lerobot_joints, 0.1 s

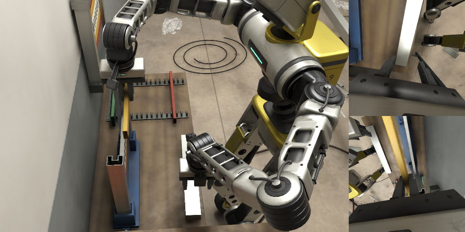R joints 105 9 -89 70 -77 103 -16, 478 -21 1093, -3 -9 -100, 98 -20 -1, 12. L joints 93 50 -119 126 78 -61 154, 321 161 857, -3 -12 -99, -97 23 0, 61. Torso joints 423. Base. Camera 548 744 1790, -18 -67 -72, -97 26 0
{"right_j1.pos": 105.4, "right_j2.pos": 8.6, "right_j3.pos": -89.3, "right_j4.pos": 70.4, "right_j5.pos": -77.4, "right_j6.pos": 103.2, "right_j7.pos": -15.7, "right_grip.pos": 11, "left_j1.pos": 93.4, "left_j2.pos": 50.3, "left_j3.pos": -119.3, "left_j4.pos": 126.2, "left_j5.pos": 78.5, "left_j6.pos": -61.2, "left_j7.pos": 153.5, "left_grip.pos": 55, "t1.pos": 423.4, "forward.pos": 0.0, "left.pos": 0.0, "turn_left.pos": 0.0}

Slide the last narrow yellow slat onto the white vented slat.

{"right_j1.pos": 105.1, "right_j2.pos": 0.5, "right_j3.pos": -90.1, "right_j4.pos": 56.1, "right_j5.pos": -79.2, "right_j6.pos": 103.1, "right_j7.pos": -22.1, "right_grip.pos": 0, "left_j1.pos": 93.4, "left_j2.pos": 50.2, "left_j3.pos": -119.3, "left_j4.pos": 126.2, "left_j5.pos": 78.5, "left_j6.pos": -61.2, "left_j7.pos": 153.5, "left_grip.pos": 55, "t1.pos": 423.4, "forward.pos": 0.0, "left.pos": 0.0, "turn_left.pos": 0.0}
